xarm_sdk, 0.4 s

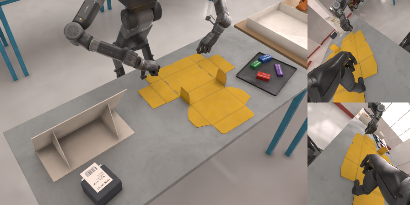R 360 -192 42, 2 11 -99, 11 99 11, 29, tips 16 17 107, 16 77 107, 6 44 75, -10 40 67, -21 39 60. L 361 193 42, 1 -11 -99, -10 99 -11, 29, tips 16 -17 107, 16 -77 108, 6 -44 75, -10 -40 66, -21 -39 60. Base. Camera 1361 -866 1117, -56 39 -73, 56 83 1
right.set_servo_cartesian([359.7, -192.0, 41.9, 173.8, 0.2, 173.7])
right.set_gripper_position(254)
right.move_thumb(15.7, 16.6, 106.7)
right.move_index(16.1, 76.6, 107.1)
right.move_middle(6.0, 43.8, 74.7)
right.move_ring(-9.7, 39.9, 66.6)
right.move_little(-21.4, 39.3, 59.9)
left.set_servo_cartesian([361.4, 193.2, 41.6, -173.9, 0.2, -174.0])
left.set_gripper_position(254)
left.move_thumb(15.7, -16.6, 106.6)
left.move_index(16.2, -77.0, 107.7)
left.move_middle(6.0, -43.7, 74.7)
left.move_ring(-9.8, -40.2, 65.9)
left.move_little(-21.3, -39.1, 60.0)
base.move(0.0, 0.0, 0.0)

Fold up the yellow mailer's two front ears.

right.set_servo_cartesian([360.7, -192.1, -3.5, 173.9, 0.1, 173.9])
right.move_thumb(16.0, 16.5, 106.6)
right.move_index(15.5, 76.6, 107.0)
right.move_middle(6.0, 43.7, 74.7)
right.move_little(-20.3, 39.2, 59.5)
left.set_servo_cartesian([362.1, 193.0, -3.4, -173.9, 0.1, -174.0])
left.set_gripper_position(256)
left.move_thumb(15.6, -16.6, 106.7)
left.move_index(16.1, -77.4, 107.5)
left.move_middle(6.0, -43.6, 74.7)
left.move_ring(-9.8, -40.2, 65.7)
left.move_little(-21.1, -39.1, 60.1)
base.move(0.0, -0.2, 0.0)
